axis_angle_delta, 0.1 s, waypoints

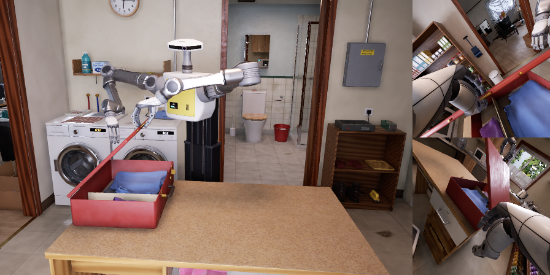R 394 -284 188, 7 12 -99, 57 81 14, 44, tips 14 21 134, 25 81 135, 6 81 135, -11 82 132. L 610 162 388, 11 -17 -98, -50 84 -20, 14, tips 17 -40 133, 25 -70 135, 7 -71 135, -12 -70 131. Base. Camera 1660 1205 729, -80 -53 -27, -55 83 1

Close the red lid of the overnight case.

right position: 0.0 0.0 0.0; gripper: 4.4; thumb: 0.0 0.0 0.0; index: 0.0 0.0 0.0; ring: 0.0 0.0 0.0
left position: -0.4 0.6 -0.7; rotation: -0.90 -0.43 -0.03 1.3; gripper: 1.4; thumb: -0.1 0.1 0.0; index: 0.0 0.1 0.0; middle: 0.0 0.1 0.0; ring: 0.0 0.0 0.0
base: 0.0 0.0 0.0
